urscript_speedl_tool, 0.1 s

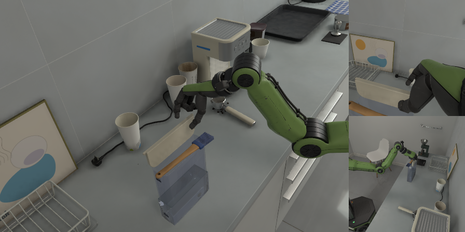R -32 558 683, -41 88 -22, -69 -14 71, 26, tips 14 18 124, 15 75 126, 7 44 74, -10 40 66. Camera 868, -7 62 78, 99 11 0

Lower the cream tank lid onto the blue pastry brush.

speedl(in_tool([-0.037, -0.003, 0.066, -0.03, -0.01, 0.07]), a=5)
rq_move(186)
set_thumb([0.000, 0.000, 0.000])
set_index([0.000, 0.000, 0.000])
set_middle([0.000, 0.000, 0.000])
set_ring([0.000, 0.000, 0.000])
